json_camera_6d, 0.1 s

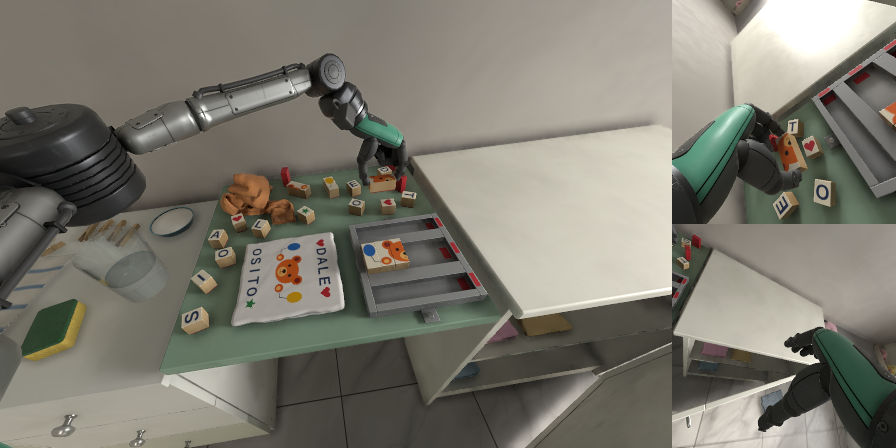R 456 0 46, 7 72 69, 24 -69 68, 96, tips 15 -12 123, 21 106 124, 4 106 125, -13 107 122, -28 104 102. L 97 -97 519, 7 71 70, -99 15 -5, 32, tips 15 -14 124, 14 -79 125, 7 -44 69, -10 -40 61, -21 -40 55. Base. Head 15 28. Camera 377, -7 -72 -69
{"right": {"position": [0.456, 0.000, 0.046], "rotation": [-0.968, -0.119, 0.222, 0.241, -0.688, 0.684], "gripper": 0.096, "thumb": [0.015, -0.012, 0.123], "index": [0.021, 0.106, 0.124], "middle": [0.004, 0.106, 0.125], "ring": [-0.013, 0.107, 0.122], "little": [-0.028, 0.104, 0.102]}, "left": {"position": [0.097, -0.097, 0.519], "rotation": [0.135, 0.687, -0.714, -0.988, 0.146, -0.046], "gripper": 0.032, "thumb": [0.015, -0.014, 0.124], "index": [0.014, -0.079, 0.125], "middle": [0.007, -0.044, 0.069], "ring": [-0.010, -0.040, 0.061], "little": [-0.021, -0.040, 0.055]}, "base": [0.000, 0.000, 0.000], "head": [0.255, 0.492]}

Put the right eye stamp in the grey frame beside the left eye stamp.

{"right": {"position": [0.456, 0.001, 0.047], "rotation": [-0.968, -0.119, 0.222, 0.242, -0.688, 0.685], "gripper": 0.096, "thumb": [0.015, -0.012, 0.123], "index": [0.021, 0.106, 0.124], "middle": [0.004, 0.106, 0.125], "ring": [-0.013, 0.107, 0.122], "little": [-0.028, 0.104, 0.102]}, "left": {"position": [0.105, -0.073, 0.488], "rotation": [-0.246, 0.685, -0.686, -0.967, -0.120, 0.226], "gripper": 0.018, "thumb": [0.015, -0.030, 0.122], "index": [0.016, -0.063, 0.123], "middle": [0.007, -0.044, 0.066], "ring": [-0.010, -0.040, 0.058], "little": [-0.021, -0.040, 0.053]}, "base": [0.000, 0.000, 0.000], "head": [0.254, 0.492]}
